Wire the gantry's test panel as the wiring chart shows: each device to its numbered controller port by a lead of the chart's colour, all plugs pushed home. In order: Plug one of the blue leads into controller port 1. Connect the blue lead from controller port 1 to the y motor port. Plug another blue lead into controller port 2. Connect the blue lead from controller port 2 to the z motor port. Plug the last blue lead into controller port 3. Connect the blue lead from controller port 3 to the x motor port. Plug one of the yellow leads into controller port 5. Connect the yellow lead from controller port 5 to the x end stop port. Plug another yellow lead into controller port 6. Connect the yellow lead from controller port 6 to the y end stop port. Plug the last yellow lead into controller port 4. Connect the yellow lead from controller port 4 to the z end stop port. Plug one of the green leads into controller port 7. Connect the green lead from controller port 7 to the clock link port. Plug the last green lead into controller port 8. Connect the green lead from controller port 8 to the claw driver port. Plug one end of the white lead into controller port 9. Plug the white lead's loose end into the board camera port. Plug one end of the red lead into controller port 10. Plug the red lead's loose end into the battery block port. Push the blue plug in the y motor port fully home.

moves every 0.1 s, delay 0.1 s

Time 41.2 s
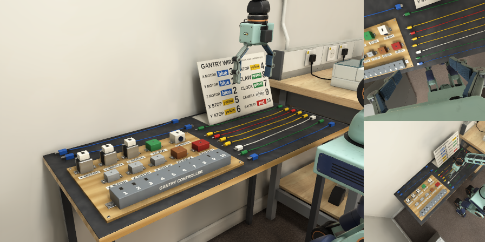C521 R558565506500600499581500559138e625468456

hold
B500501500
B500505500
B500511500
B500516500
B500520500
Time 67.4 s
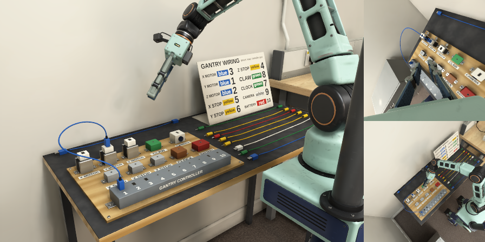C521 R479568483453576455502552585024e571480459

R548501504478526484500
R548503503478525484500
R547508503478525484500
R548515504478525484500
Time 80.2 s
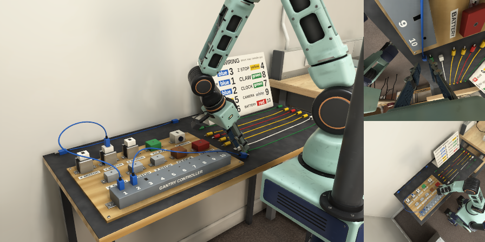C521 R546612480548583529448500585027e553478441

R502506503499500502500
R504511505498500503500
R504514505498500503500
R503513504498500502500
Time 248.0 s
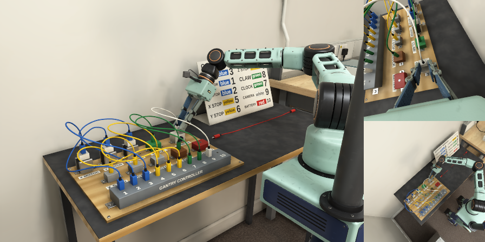C521 R497610517451578461440502580024e610548504

R512482509499502499496
R517476510495505497500
R518475510491510495500e506489497
R517477509486517491500e503486497
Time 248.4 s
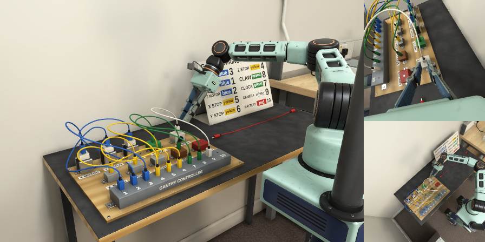C521 R502601521451577460445507583020e612544503

R514480507482522488500e500484497
R513483505480523486500
R513484505479524485500
R513485504478525485500
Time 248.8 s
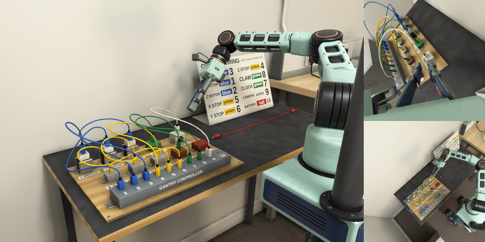C521 R509593524452575456478539590020e613537502

R513487504478526485500
R514492504479526485500
R514497504479525485500e502495498
R514504504479525485500
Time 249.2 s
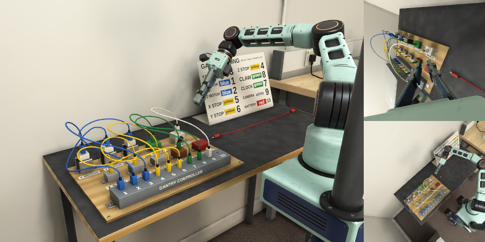C521 R515588526451572451524565572020e613530500

R514510504478526485500
R514513504479525485500
R514515504479525485500
R514515503479525486500
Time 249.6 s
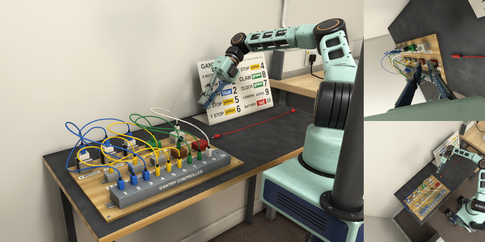C521 R521592528448568448562572532020e614530499

R514516503479525486500e508503498
R514516503479525485500e507502498
R514515503479525485500e506499498
R514514503479525485500e506497497
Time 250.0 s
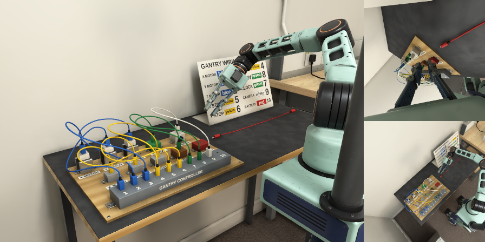C521 R527599530443563448580557482020e617530498

R514516503479525485500e505497497
R514516502479525485500e506496496
R514515502480525485500
R512516502482522487500
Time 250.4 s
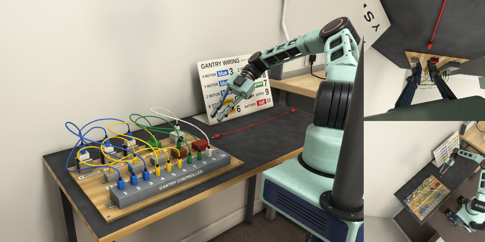C521 R533606531438561451574525437020e620529497

R510519502485518490500
R507520501490512493500
R503517501495506496500
R501510500498502498500
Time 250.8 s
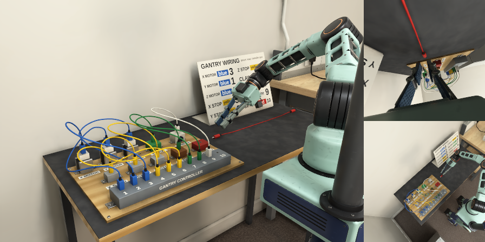C521 R537614532435561454559501419020e621529497

hold
hold
hold
R498505496
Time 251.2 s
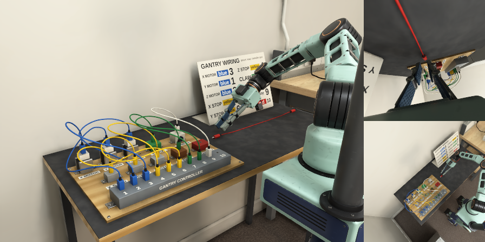C521 R537616532436561454558500419020e621530497

R496510493
R496513493
R497512495
R497510497
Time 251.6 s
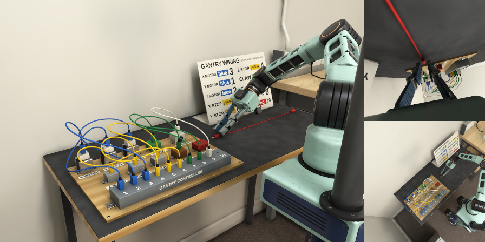C521 R536620529436561454558500419020e621531497

R498508498
R499504499
hold
R500501500500501499480
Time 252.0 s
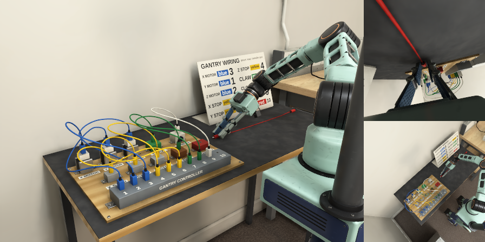C521 R535622528436561454558500419020e620532498

hold
R500501500501500500500
hold
R500501500500500500500
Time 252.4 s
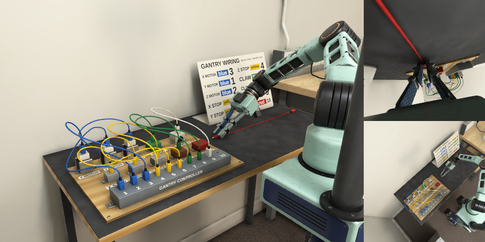C521 R535623528436561454558500418013e621532498

hold
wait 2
R499486498503497501500e504493496
R498471495506493504500
R499463492510488507500
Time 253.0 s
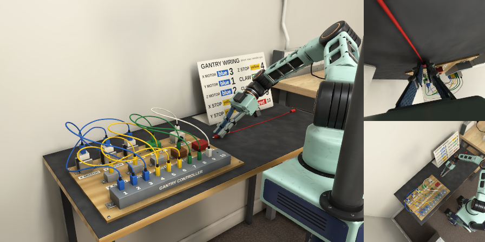C521 R535621528436561454559501419013e621531497

R499465489513483510500
R500473486516479512500
R500483484518476514500
R500491483519475515500e512505496
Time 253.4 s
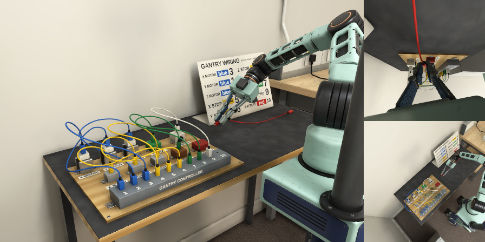C521 R534606523438562451575526439013e624523493

R499496483519475514500e512508497
R496497483520475514500
R493497484520475514500
R488497485519475514500
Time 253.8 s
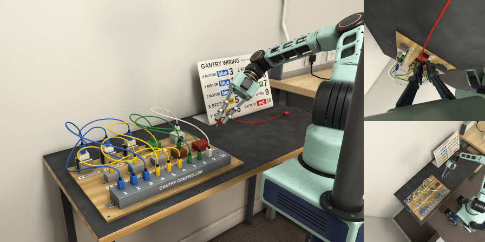C521 R534603516443564448580557482013e629525491

R484497486519475515500
R482497485520475515500
R484496484520476514500e501507502
R488496482520475514500
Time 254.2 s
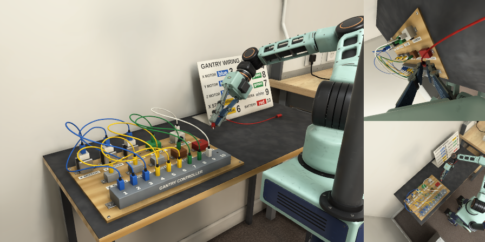C521 R528602509449567447563572530013e629527492

R492496481520475515500
R497496479520476515500
R501496477520476515500
R503496476520475515500e517507492
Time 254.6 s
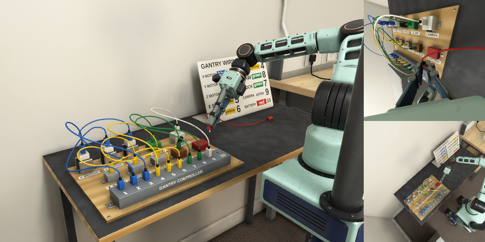C521 R524600500452572450527567569013e632529491

R504497475520475514500e517509492
R505497475520475514500e518510491
R505498475519475514500e518512491
R506499475519475514500e517514491
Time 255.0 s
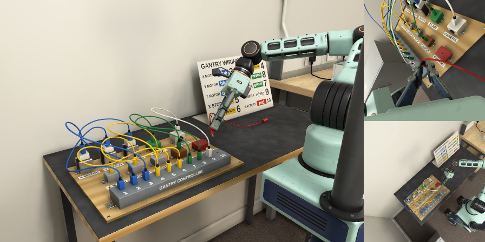C521 R526598489453576455484542589013e640532487

R506501476518477513500e518515490
R505505480515480511500
R504510486511485508500
R502514492507491505500
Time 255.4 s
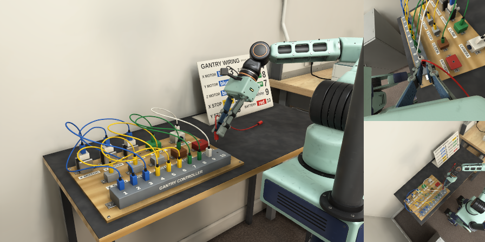C521 R529599479452578460447511584013e647539484

R501514496503496503500
R501508498
hold
R500500500
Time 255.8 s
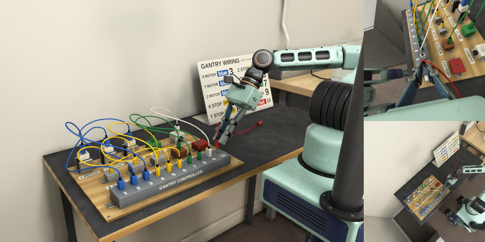C521 R530604477451578460440503580013e650543483

hold
hold
R500500500501500500500
hold
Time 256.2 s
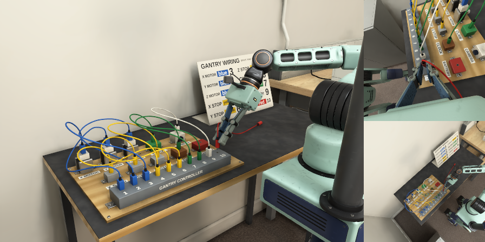C521 R530604477451578461440503580013e649543483

hold
R500503501501500500500
R500507501502500501500
R500507500502500501500
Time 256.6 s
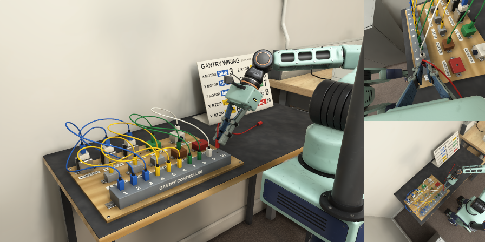C521 R530605477451579462440502580013e649542483

R501506500
R501506500
R500507501
hold
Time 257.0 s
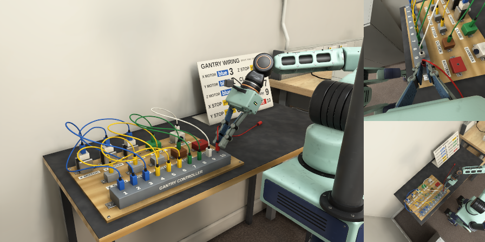C521 R530607477450578463440500580013e650543482

hold
R500504500
R500506500
R500509500
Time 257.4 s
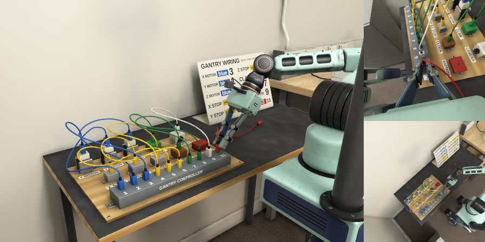C521 R530608477450578463440500580013e650544482

R500511500
R500512500
hold
hold
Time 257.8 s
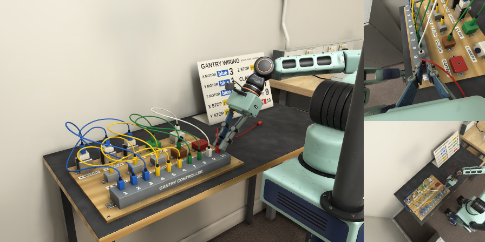C521 R530610477449578463440499580014e651545482

hold
R500504500e498501502
R500501500501500498510
R500500500501500499508
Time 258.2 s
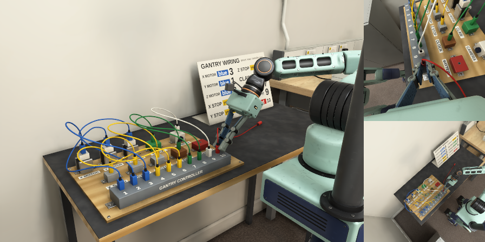C521 R530610477450578463440500580013e651546482

hold
hold
R500498500
R496491497
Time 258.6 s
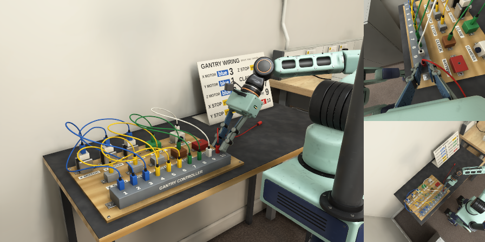C521 R530610477450579463440499580021e650545482

R493483495
R494483496
R498487499
R499493500
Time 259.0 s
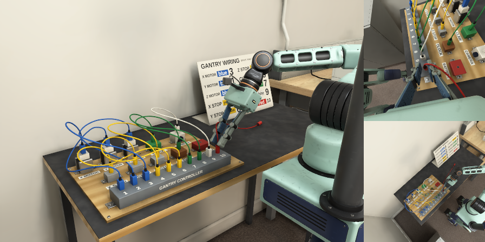C521 R528604476451579464440499580021e649541483

R500498500
hold
R500500500500500500479
hold
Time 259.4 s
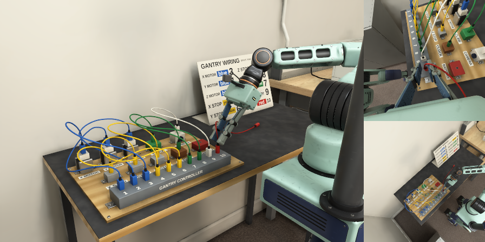C521 R528603475450579463440499580021e649541483

hold
hold
hold
hold
